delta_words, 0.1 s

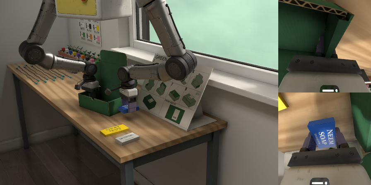R -68 587 1549, 0 100 0, -48 0 88, 54. L -287 616 1787, 0 100 0, -74 0 67, 9. Base. Camera 1421, -1 31 95, 100 3 0

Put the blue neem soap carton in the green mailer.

R left 23 up 48 away 30 ccw 3 close 10 L right 0 close 9 B500500500
